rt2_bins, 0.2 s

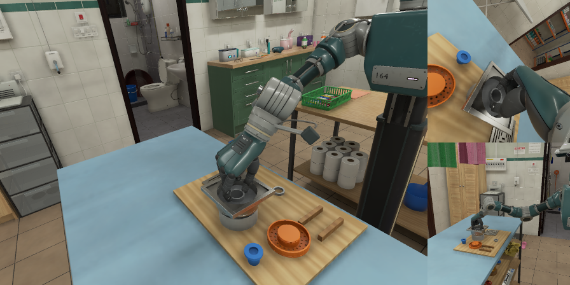R 657 -43 86, -1 -17 -99, 100 1 -1, 18, tips 15 25 124, 15 70 125, 6 44 63, -10 42 56, -22 41 51. Base. Camera 920 301 434, -47 -76 -45, -82 56 -9

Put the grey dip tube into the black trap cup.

0 128 128 124 128 128 128 248 128 128 128 128 128 128 128 128 128 128 128 128 128 128 128 128 128 128
